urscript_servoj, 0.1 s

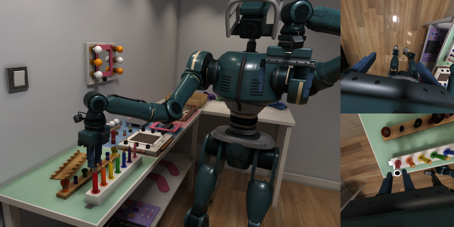R joints 61 -4 36 55 -36 -104 54, 597 -350 153, 2 -4 -100, -99 -15 -1, 27. L joints 133 43 -102 107 -55 98 -117, 379 173 438, 0 0 -100, 0 -100 0, 110. Torso joints 456. Base. Camera 1166 226 556, -85 -45 -27, -48 88 5
servoj([1.0569, -0.0750, 0.6293, 0.9617, -0.6329, -1.8174, 0.9388]) # right
rq_move(193) # right
servoj([2.3208, 0.7542, -1.7874, 1.8594, -0.9678, 1.7158, -2.0503]) # left
rq_move(0) # left
set_torso([0.456])
set_base([0.000, 0.000, 0.0000])

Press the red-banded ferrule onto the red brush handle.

servoj([1.0554, -0.0767, 0.6279, 0.9647, -0.6329, -1.8181, 0.9349]) # right
rq_move(255) # right
set_base([0.000, 0.000, -0.0001])
